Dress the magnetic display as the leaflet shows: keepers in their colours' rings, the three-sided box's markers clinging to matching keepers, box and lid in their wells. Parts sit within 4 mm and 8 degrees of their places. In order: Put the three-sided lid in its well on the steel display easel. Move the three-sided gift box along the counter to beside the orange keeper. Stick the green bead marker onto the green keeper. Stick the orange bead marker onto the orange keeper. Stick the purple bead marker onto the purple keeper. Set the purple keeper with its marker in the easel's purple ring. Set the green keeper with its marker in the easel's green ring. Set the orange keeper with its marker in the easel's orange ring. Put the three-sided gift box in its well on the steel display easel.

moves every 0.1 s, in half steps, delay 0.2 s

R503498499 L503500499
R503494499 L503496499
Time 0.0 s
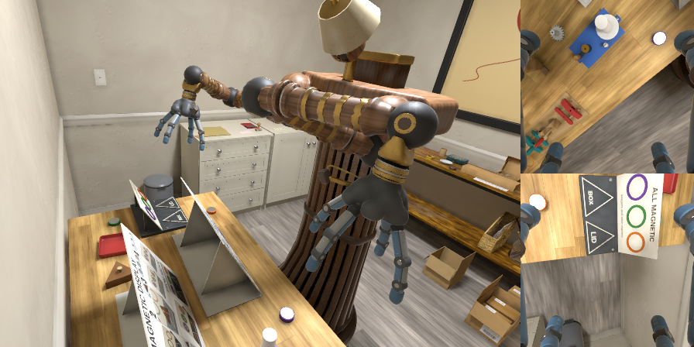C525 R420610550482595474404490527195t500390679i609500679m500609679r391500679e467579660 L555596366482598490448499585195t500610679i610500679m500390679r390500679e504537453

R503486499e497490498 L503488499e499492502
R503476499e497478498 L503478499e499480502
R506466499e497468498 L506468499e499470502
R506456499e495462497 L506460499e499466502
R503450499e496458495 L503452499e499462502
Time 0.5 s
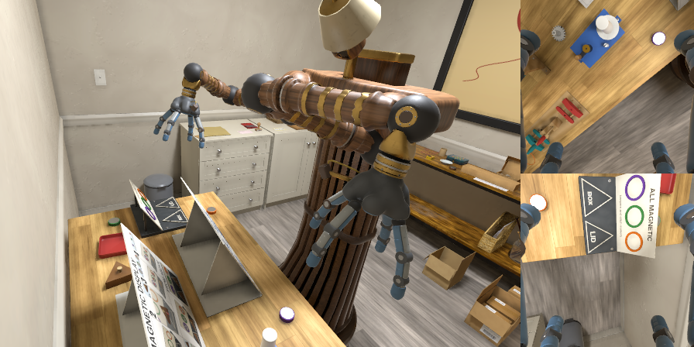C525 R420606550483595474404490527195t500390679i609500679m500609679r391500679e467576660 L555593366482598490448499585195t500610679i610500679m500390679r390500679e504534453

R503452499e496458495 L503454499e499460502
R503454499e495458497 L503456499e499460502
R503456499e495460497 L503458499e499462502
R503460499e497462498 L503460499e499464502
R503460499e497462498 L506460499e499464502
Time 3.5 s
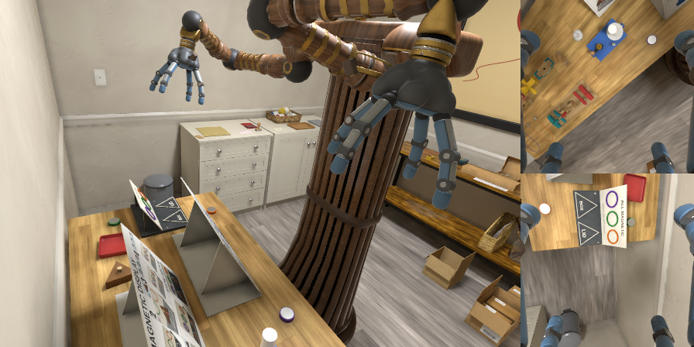C525 R418560546483595473404490526195t500390679i609500679m500609679r391500679e465529657 L556546363481598489447500585195t500610679i610500679m500390679r390500679e503487450

B524512510
B512506505
hold
hold
hold
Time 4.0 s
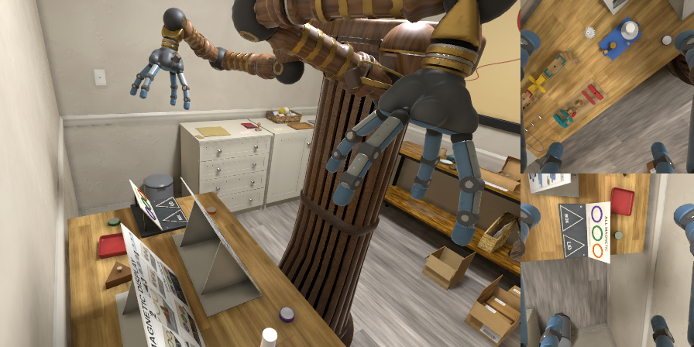C525 R410560525484595474403490523195t500390679i609500679m500609679r391500679e453529640 L553548347482598490444499583195t500610679i610500679m500390679r390500679e499487434

hold
hold
hold
hold
hold
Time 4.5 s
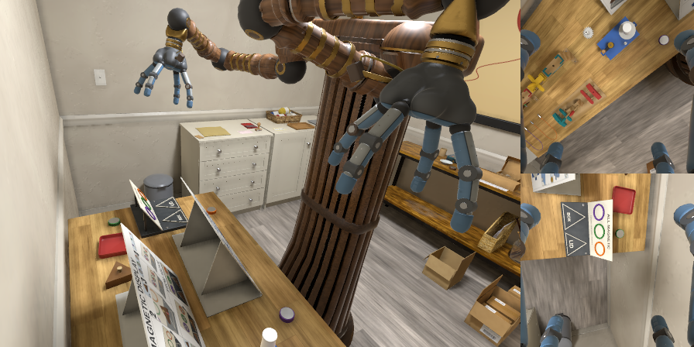C525 R411560528484595473403490523195t500390679i609500679m500609679r391500679e453529640 L554547350482598489444499583195t500610679i610500679m500390679r390500679e499487435

hold
R504510491499494504500t500502500i499500500m500499500r501500500 L506496505
R497528470501488508500t500507500i493500500m500493500r507500500
R493546452503484512500t500512500i488500500m500488500r512500500
R493554442504480515500t500511500i489500500m500489500r511500500
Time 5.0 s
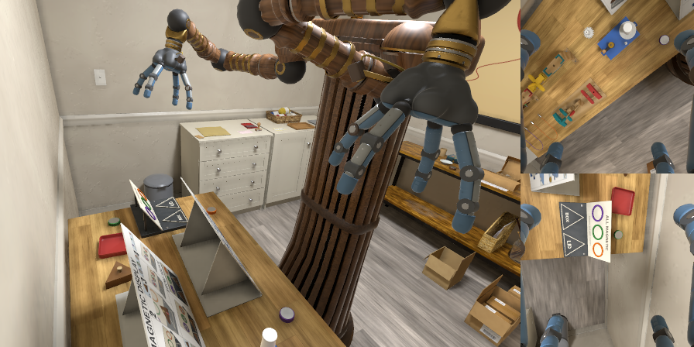C525 R411563526482594472403487519193t500394679i607500679m500607679r393500679e452531639 L554546350482598489444499583195t500610679i610500679m500390679r390500679e499487435

R493558440504476515500t500508500i489500500m500489500r511500500e473528465
R494560441504476515500t500505500i489500500m500489500r511500500e473526463
R496562442504476518500t500504500i489500500m500489500r511500500e473526460
R496562442505476516500t500506500i489500500m500489500r511500500
R493562442506476515500t500507500i489500500m500489500r511500500 L504500501
